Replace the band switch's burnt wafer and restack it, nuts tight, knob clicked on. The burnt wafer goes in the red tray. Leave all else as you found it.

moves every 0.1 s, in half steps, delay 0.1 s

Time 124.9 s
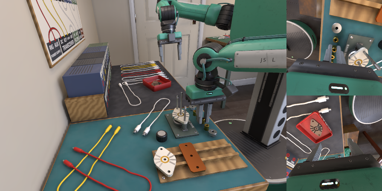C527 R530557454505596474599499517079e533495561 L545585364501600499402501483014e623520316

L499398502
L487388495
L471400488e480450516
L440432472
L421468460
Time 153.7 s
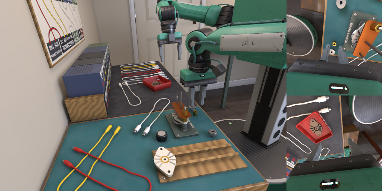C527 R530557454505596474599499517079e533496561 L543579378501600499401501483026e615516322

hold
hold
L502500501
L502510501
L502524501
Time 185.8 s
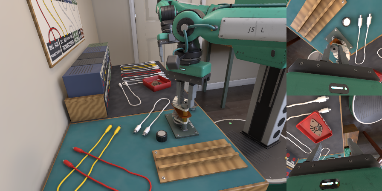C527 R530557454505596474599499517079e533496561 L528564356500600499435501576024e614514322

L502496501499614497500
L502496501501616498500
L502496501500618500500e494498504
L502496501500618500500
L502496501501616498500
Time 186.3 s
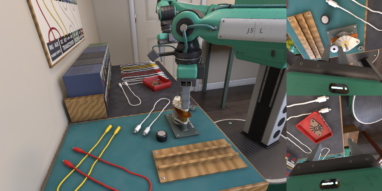C527 R530557454505596474599499517079e533496561 L528564356501600499533501594024e614514322

L502496501501616498500e497500503
L502496501501616498500
L502496501503618499500
L502496501503616499500e494500504
L502496501501616498500
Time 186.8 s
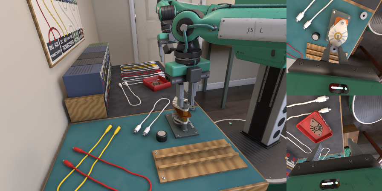C527 R530557454505596474599499517079e533495561 L528564356500600498598500519024e614515322

L502496501501616498500
L502496501501618498500e494502504
L502496501501618498500
L502496501501616498500
L502496501501616498500e499498502
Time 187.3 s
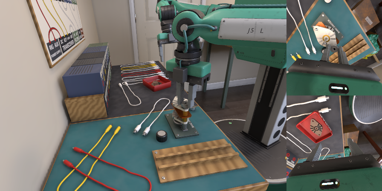C527 R530557454505596474599499517079e533495561 L528564356500600499566499425024e614515322

L502496501501618498500
L502496501500610500500
L502496501500572500500
hold
hold
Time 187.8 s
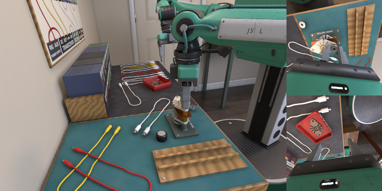C527 R530557454505596474599499517079e533495561 L528564356501600499480499402024e614515322

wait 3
L502494501
hold
hold
Re499500497 L502494501500454500510e497494503
L502494501499408502500
L502498501499386502500
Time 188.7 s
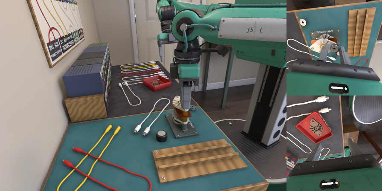C527 R530557454505596474599499517079e533495561 L528564356501600499500499400034e614514322

L503500499500384500500e497500503
L503500499500384500500
L502498501499384502500
L502498501499384502500e494500504
L503498499500384500500
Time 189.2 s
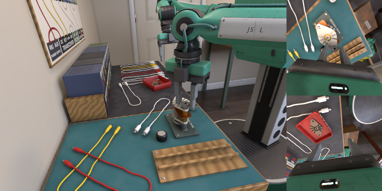C527 R530557454505596474599499517079e533495561 L528564356500600499586499449034e614515322

L503496499500384500500
L502498501497386501500
L502500501497384501500e497498503
L502500501499384502500
L503498499499382502500
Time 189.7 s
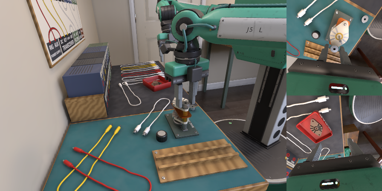C527 R530557454505596474599499517079e533495561 L528564356501600498588500548034e614514323

L504498500500384500500e494500504
L502496501500384500500
L502496501499384502500
L502500501499384502500e497498503
L503500499499384502500
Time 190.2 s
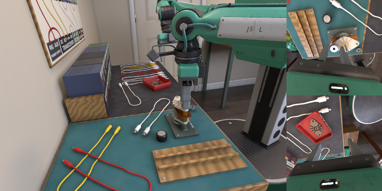C527 R530557454505596474599499517079e533495561 L528564356501600499503501600034e614514323

L503498499499384502500
L502496501499384502500
L502498501499382502500e497500501
Re496494494 L502498501499382502500
L503498499499384502500e497496503
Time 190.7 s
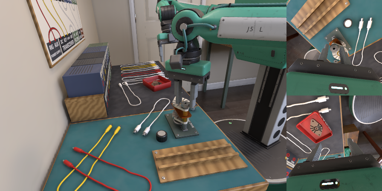C527 R530557454505596474599499517079e533495561 L528563356501600498415501552034e614514323

L503502499500384500500
L500496500499382502500
L502496501499384502500e500498500
L504498500499384502500
L503498499499400502481
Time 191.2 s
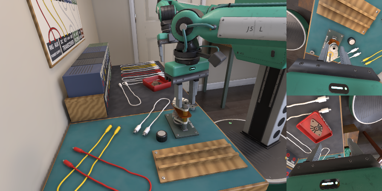C527 R530557454505596474599499517079e533496561 L528563356501600499412500453034e614514323

L502502501500478500500
L502498501500560500500e494498504
L502498501500608500500
L502498501501618498500
L502498501501616498500e497502503
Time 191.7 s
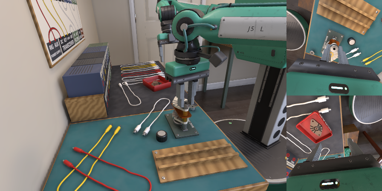C527 R530557454505596474599499517079e533495561 L528564356500600498404500472024e614513322

L502498501501618498500
L502498501502618496500
L502498501502616496500e493498506
L502498501501616498500
L502498501501616498500
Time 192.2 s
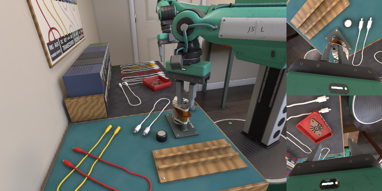C527 R530557454505596474599499517079e533496561 L528564356500600499428501569024e614514322

L502498501501616498500e491502505
L502498501501616498500
L502498501500616500500
L502498501500616500500e494500504
L502498501501616498500
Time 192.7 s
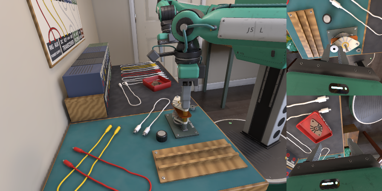C527 R530557454505596474599499517079e533496561 L528564356501600499523501597024e614515322

L503498499501616498500
L503498499501618498500e497502501
Re496498494 L503498499503618499500
L503498499503616499500e494498504
L503498499501618498500
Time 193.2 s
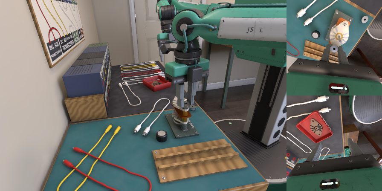C527 R530557454505596474599499517079e533494561 L528564356500600499596500529024e614514322

L503498499501616498500
L503498499501616498500e494498504
L503498499501616498500
L501498498501616498500
L501498498501616498500e494500504
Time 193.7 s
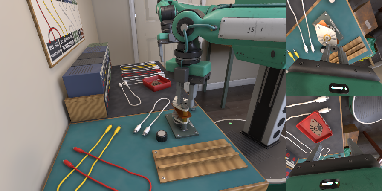C527 R530557454505596474599499517079e533496561 L528564356500600499573499432024e614514322

L500498500500616500500
L500498500500616500500
L500498500500608500500
L500498500500570500500e497498503
L500498500500528500500
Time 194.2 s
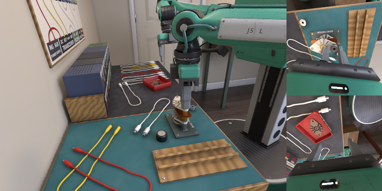C527 R530557454505596474599499517079e533495561 L528564356501600499483499401024e614515323

hold
hold
L502498501500500500500
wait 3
L500498500499452502510
L500498500499406502500
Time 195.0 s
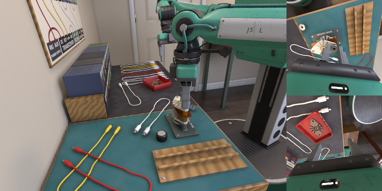C527 R530557454505596474599499517079e533495561 L528564356501600499477499403024e614514323

L502498501499384502500e497498503
Re498500495 L504498502499384502500
L503496499499382502500
L503496499499382502500
L503504499498384499500
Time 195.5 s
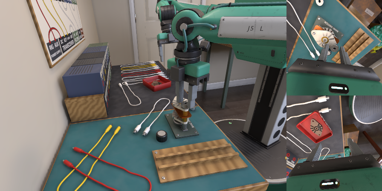C527 R530557454505596474599499517079e533495561 L528563356500600499566499425034e614513322

L502500501497384501500
L502498501499382502500
L502496501499384502500e497500503
L502496501499382502500
L502498501499384502500
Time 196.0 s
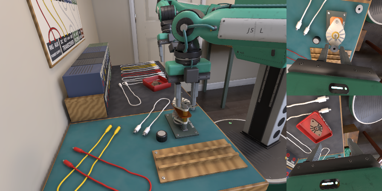C527 R530557454505596474599499517079e533495561 L528564356501600499598500519034e614515322

L502498501500384500500e497502503
L503498499500384500500
L503498499499384502500
L504500500499384502500e500500500
L502498501499384502500
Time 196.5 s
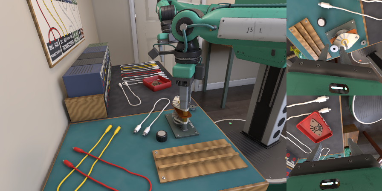C527 R530557454505596474599499517079e533495561 L528564356501600499533501594034e614515322

L502498501499384502500
Re499502497 L502500501500384500500e497502503
L503498499500384500500
L502496501499382502500
L502498501499384502500e497498503
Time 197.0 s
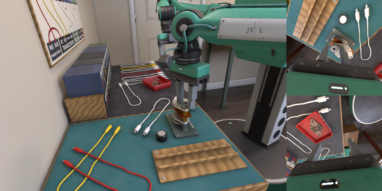C527 R530557454505596474599499517079e533495561 L528564356501600499435502576034e614514323

L503500499499384502500
L503498499499384502500
L502496501499382502500
L504498502499384502500e497502501
Re496502494 L502498501499384502500
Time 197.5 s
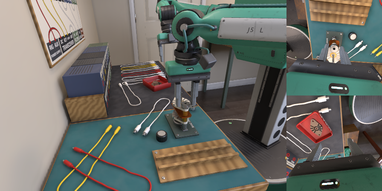C527 R530557454505596474599499517079e533495561 L528564356501600499402500482034e614515322

Re497508497 L503498499499398502480e497496503
L503502499500474500500
L502494501500556500500
L502494501501604498500e499500502
L502494501501612498500
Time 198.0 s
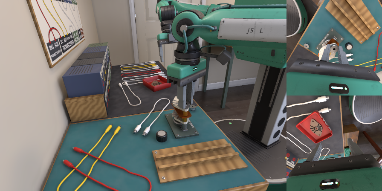C527 R530557454505596474599499517079e533496561 L528564356501600498419500442024e614515322

L502494501501612498500
Re499502497 L502494501501612498500e497500503
L502494501501614498500
L502494501501612498500
L502494501502612496500e493496506
